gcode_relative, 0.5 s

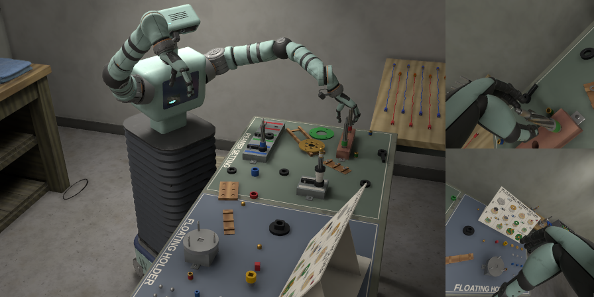R 579 -330 1366, 0 0 -100, 100 0 0, 81, tips 13 -10 103, 18 89 104, 3 90 105. L 681 379 1050, 0 0 -100, -85 -53 0, 38, tips 13 -14 104, 20 -65 105, 5 -65 105. Base. Camera 1756 -1147 1952, -67 56 -49, 65 76 -3

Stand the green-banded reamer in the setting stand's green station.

T2 G91 G1 X0.3 Y-0.2 Z-21.8 A0.0 B0.0 C0.0 S37.9
